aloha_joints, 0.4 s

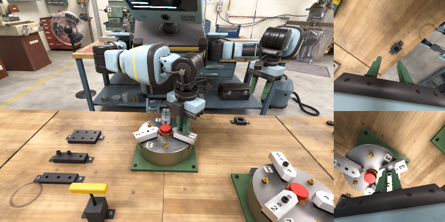R joints 128 2 -90 63 98 -94 107, 573 21 124, 0 0 -100, 72 70 0, 12. L joints 134 71 -84 120 -76 105 -13, 410 345 171, 0 0 -100, -90 -44 0, 44. Torso joints 376. Base. Camera 1016 -58 480, -84 5 -54, 5 100 2
[2.337, 1.238, -1.464, 2.093, -1.322, 1.826, -0.221, 0.40, 2.234, 0.034, -1.572, 1.100, 1.702, -1.641, 1.868, 0.11, 0.376, 0.000, 0.000, 0.000]

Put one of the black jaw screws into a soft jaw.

[2.332, 1.239, -1.467, 2.095, -1.326, 1.822, -0.222, 0.40, 2.250, 0.037, -1.610, 1.109, 1.738, -1.610, 2.699, 0.20, 0.377, 0.000, 0.000, 0.000]
